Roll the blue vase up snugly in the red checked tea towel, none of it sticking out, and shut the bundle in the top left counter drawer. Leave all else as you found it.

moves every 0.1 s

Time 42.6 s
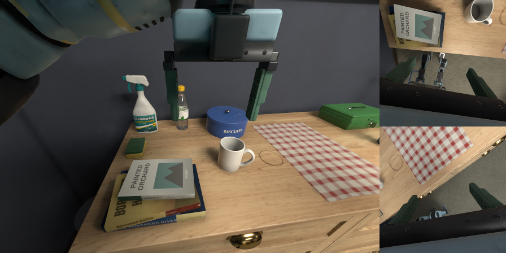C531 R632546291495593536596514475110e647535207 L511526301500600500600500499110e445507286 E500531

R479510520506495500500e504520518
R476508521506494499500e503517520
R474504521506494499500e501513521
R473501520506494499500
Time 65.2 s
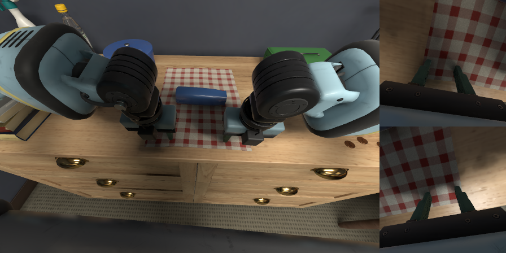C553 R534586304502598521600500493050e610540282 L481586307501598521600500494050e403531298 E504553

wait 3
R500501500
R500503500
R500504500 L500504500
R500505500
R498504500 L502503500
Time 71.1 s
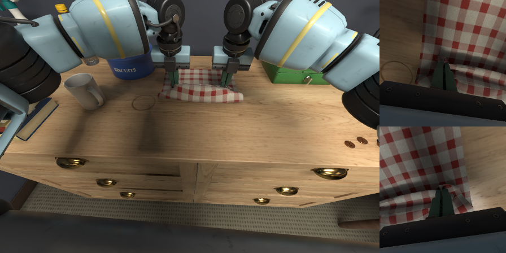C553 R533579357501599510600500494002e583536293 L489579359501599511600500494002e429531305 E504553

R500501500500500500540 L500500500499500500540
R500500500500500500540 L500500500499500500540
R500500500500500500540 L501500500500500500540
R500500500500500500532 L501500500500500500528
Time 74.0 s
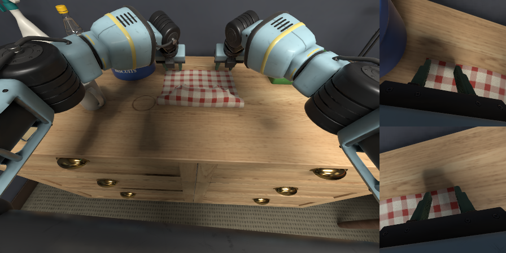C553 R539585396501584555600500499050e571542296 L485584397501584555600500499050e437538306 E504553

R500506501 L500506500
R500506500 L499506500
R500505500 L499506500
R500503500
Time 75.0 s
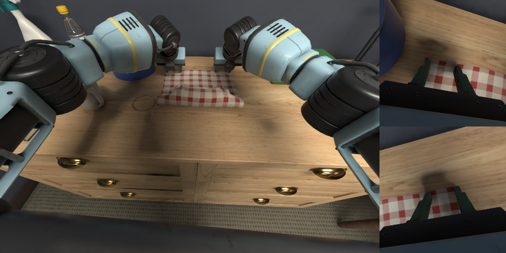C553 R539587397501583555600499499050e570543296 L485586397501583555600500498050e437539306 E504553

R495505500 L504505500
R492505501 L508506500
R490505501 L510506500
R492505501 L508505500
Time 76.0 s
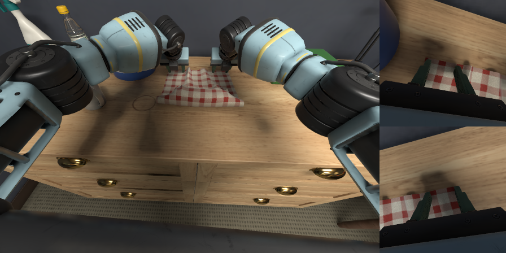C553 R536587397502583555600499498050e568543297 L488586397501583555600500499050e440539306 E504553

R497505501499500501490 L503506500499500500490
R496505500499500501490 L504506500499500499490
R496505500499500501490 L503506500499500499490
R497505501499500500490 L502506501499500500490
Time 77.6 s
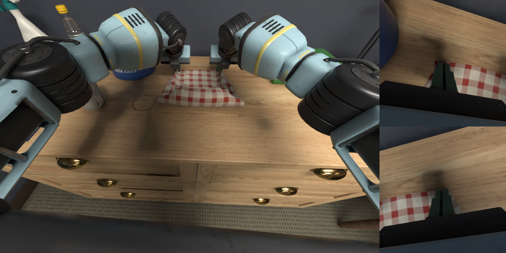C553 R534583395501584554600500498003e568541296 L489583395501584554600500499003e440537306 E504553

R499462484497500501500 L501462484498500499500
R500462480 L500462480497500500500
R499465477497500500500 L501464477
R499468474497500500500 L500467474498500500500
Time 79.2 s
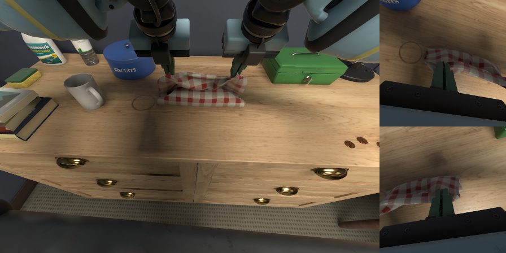C553 R533556337501591542600500498003e601527286 L489555338501591542600499498003e413516298 E504553

R499533472496500501500e511514496 L500532471496500500500
R499534479496500501500e507515498 L500534478496500500500
R499534485496500500500e505515499 L500533485496500500500
R499531492496500500500 L500531492496500501500
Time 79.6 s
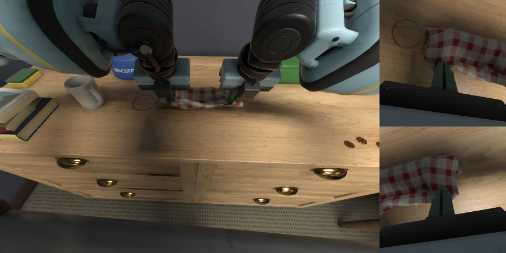C553 R532571327500593537600501498003e605534285 L489570328501593537600499498003e411522299 E504553

R500527497497500500500 L500528497497500501500
R500524499498500500500 L500523499498500500500
R500519500498500500500 L500519500498500500500
R500511500 L500511500
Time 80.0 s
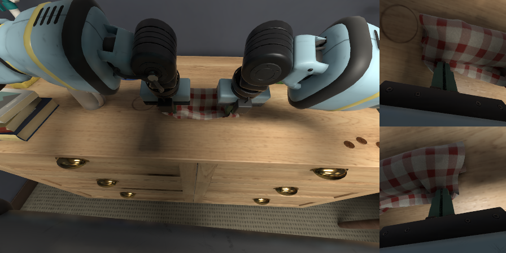C553 R532581326500594534600501498003e605540285 L489580327501594534600500498003e411528301 E504553

L500504500
hold
hold
hold
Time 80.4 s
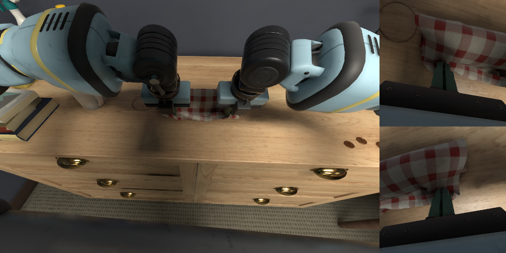C553 R532582326500594533600501498003e605540285 L489581327500594533600500498003e411528301 E504553

hold
R500500500500500500540 L500500500500500500540
R500500500500500500540 L500500500500500500540
R500500500500500500540 L500500500500500500540
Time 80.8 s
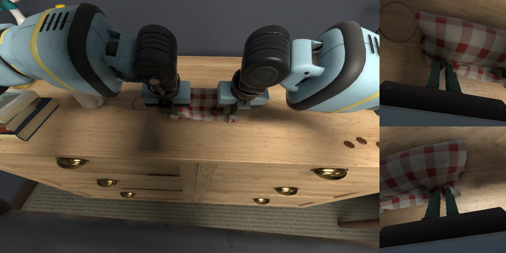C553 R532582326500594533600501498020e605540285 L489581327501594533600500498020e411528301 E504553

R500500500500500500530 L500500500500500500530
hold
hold
R500496500 L500496500
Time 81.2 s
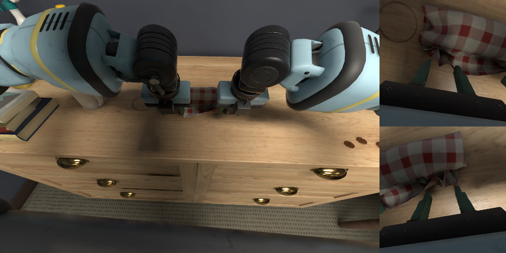C553 R532582326500594533600501498050e605540285 L489581327501594533600500498050e411528301 E504553

R500485500 L500488500
R501473501 L500478501
R502463503 L499470501
R505462508498495499500e500477498 L496466502502502499500
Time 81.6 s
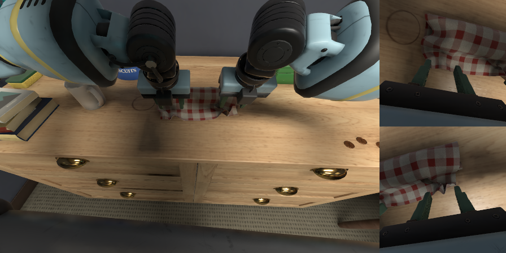C553 R533571327500594533600501498050e605535285 L488573327501594533600500498050e411524300 E504553

R510472514495482497500e502483497 L488466506507505498500
R515483520492471495500 L478471511513508496500
R519490525491467495500 L468477516520512495500e450500475
R521492527490465495500 L461480519524515494500
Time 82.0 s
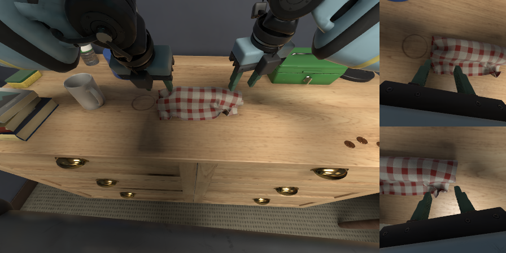C553 R539562335496597522594497534050e605530284 L479559332511586550599496486050e397521293 E504553

R522493528490464494500 L459482519525516494500
R522493527491466494500 L461482517525516494500
R521494525492469495500 L466484515522514495500
R518495521493473496500e479490508 L472487512517511496500
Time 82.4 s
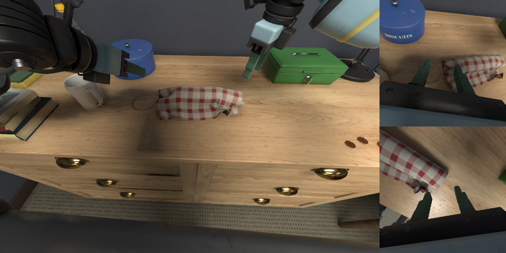C553 R548559347496600505565499576050e598528287 L463552339532562572592497462050e374530275 E504553

R513497516495480496500e482487505 L480490508512508497500
R509498510498487497500e489486502 L487494505508505498500
L494498502
R502499501 L499499501501500499500
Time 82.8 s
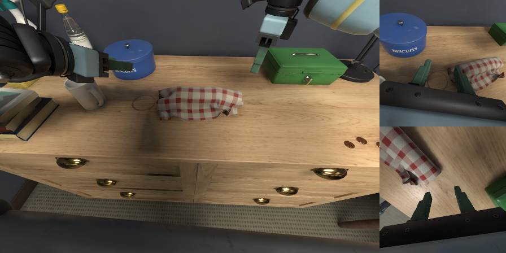C553 R553558351499600499548501588050e593524289 L457549342540551576589500454050e367534266 E504553

R500499501500500500500
hold
hold
hold
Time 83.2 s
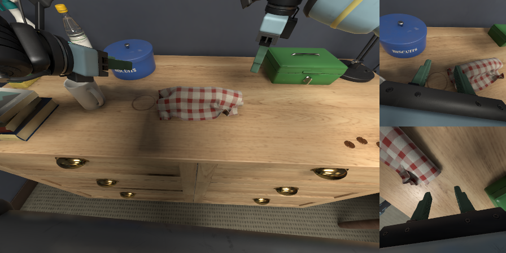C553 R552558352499600499548501588050e592524289 L457549342540550577589499454050e367534266 E504553

hold
B496500506
B488499520
B479497536
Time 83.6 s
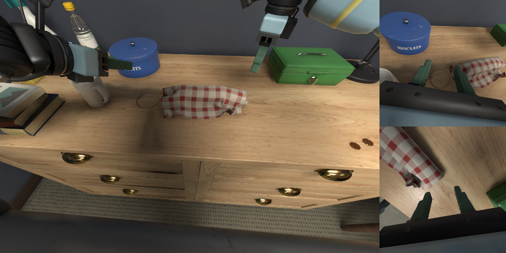C553 R552559352499600499548502588050e593524288 L457549342540551576589499454050e368534268 E504553

B471496550
B464495560
B460494566
B459494569
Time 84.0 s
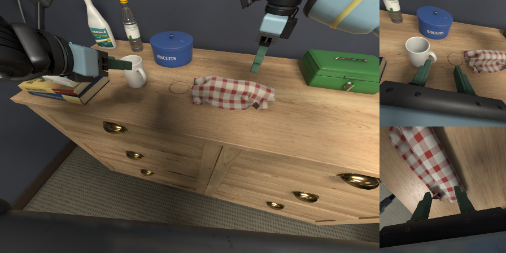C553 R552558352499600499548501588050e595524289 L457549342540550577589499454050e369534272 E504553

B461494567
R501500500 L501500500 B465495561
B470496552
B477497539
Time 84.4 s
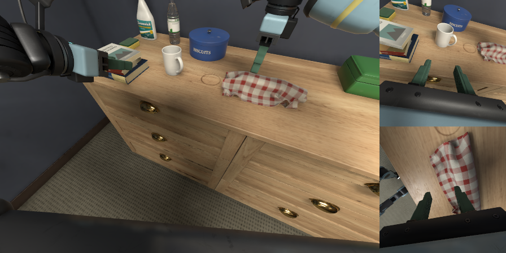C553 R553558352499600499548501588050e594524289 L457549342540550577589499454050e368534270 E504553

B486498523
hold
hold
hold
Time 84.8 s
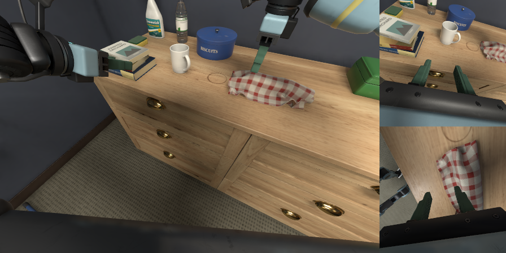C553 R553558352499600499548501588050e592524288 L457549342540551577589499454050e366534265 E504553

hold
hold
hold
hold
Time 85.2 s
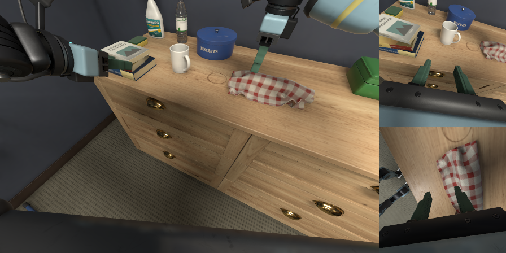C553 R553558352499600499548501588050e592524289 L457549342540551577589499454050e367534266 E504553

R504502502500500500540 L500512501503500498540
R508503503500500500540 L500524501507500497540
R511504504500500500540 L500535501510500496540
R513504505500500500540 L500540501511500495540
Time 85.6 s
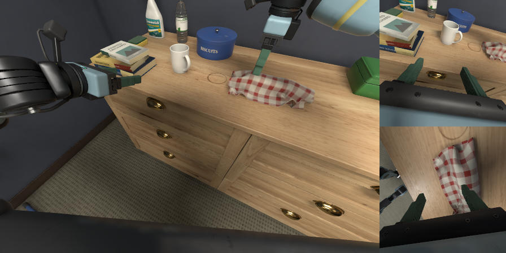C553 R556559353499600499548501588085e593525289 L457560342542540582589500454088e365540264 E504553

R512504504500500500527 L500534500509500495529
R507502503 L501519499506500497500
R504501502 L500508499503500499500
L500505500502500499500
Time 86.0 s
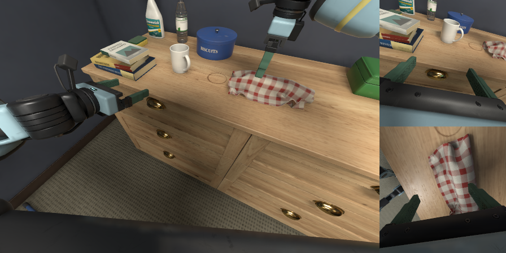C553 R559560354499600499548501588105e594525288 L457568342543531584589500454110e364547262 E504553

R502501501 L503506500502501499500e500512499
R503501501 L504506500502501499500e502526498
R503501501 L500506500e502532494
R503501501 L499506500502500499500e502533492
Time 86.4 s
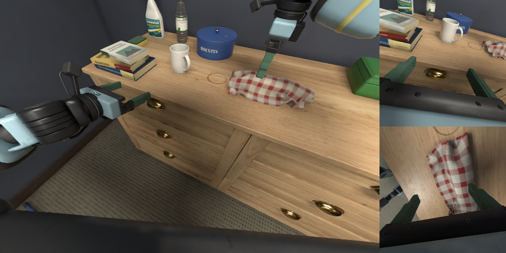C553 R560561355499600499548501588105e595526288 L458570342545529585589500454110e364556260 E504553

R503501501 L502506500e505535494
L502507500502500499500e507535493
R502500501 L498507501e507535489
R503501501 L497507500502499499500e507532488
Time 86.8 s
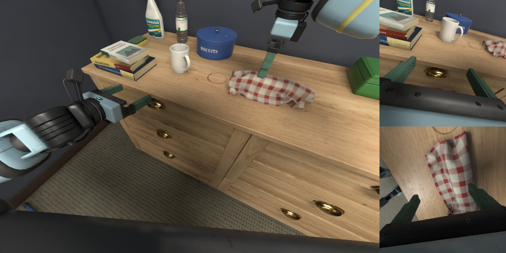C553 R561561355499600499548501588105e595526288 L458573342545526585589500453110e367571257 E504553

R503501501 L499506500502499499500e508528490
R503501501 L500506500502500499500e509526491
R502501501 L499507501502500499500e509525490
R502501501 L500506501502500499500e510523491
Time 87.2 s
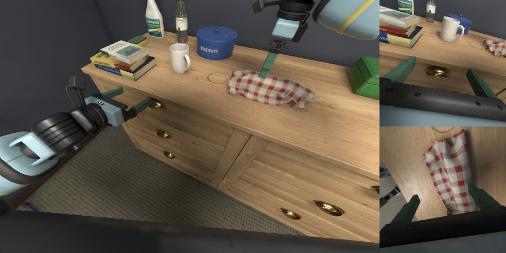C553 R562561355499600499548501588105e595526288 L457576342545523586589500454110e371582252 E504553

R502500501 L500505500502500499500e511522491
R503501501 L500507500502500499500e512523489
R507502503 L501515500504500498500e524541478
R512504505 L500525500507500496500e538556464
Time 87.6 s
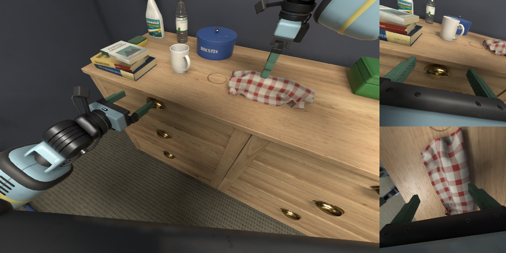C553 R565562356499600499548501588105e595526288 L458581342546517587588500453110e377595246 E504553

R515506505 L499531500509499496500e542552459
R516505506501500499500 L500532502509499496500e538538464
R518505507 L503533506509499495500e533527475
R518506507 L506530512508499496500e527519489
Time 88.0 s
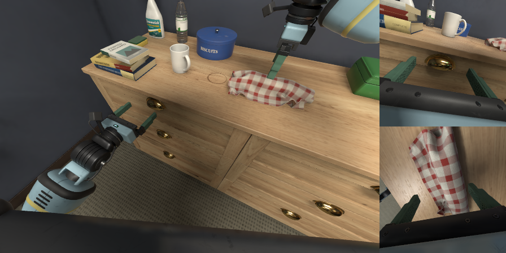C553 R572564359500600500548500588105e596527288 L458595344546503589589500454110e393612232 E504553

R517506506 L510523519504500498500e521511507
R514505505 L512515523e517506517
R510504504 L511510521
R506502503 L509507516
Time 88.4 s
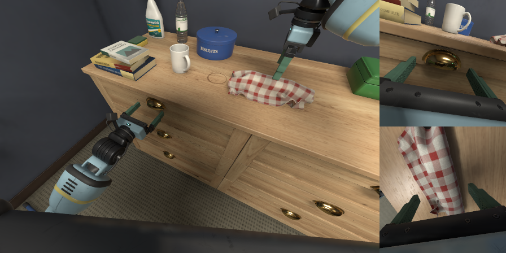C553 R577566361500600500548500588105e596528288 L463601353546500589589500454110e401616237 E504553

L504503508
hold
hold
hold
L500501501
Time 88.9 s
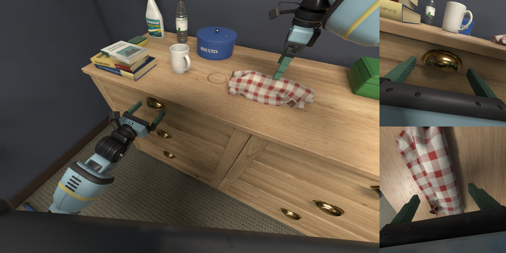C553 R578566361500600500548500588105e596528288 L463602355546500589589500454110e402616239 E504553

L501501503
L502500504
L502500505
L502500505
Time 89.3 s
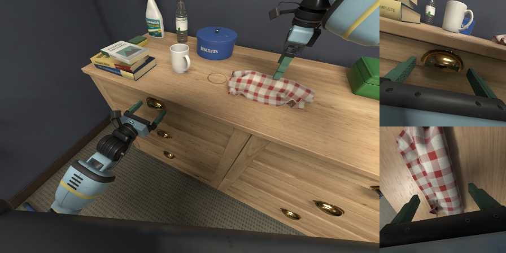C553 R578566361500600500548500588105e596528288 L464602356546500589589500454110e403616240 E504553

L502500505
L502500504
L502500504
L502500505
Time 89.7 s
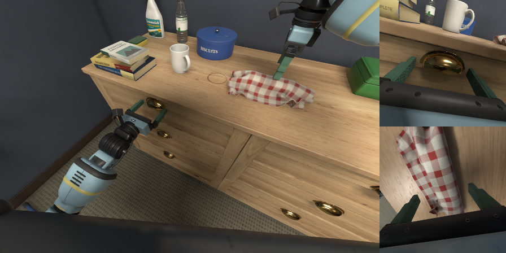C553 R578566361500600500548500588105e596528288 L465602358546500589589500454110e404616242 E504553

L502500504
L502500503
L501500503
L501500504
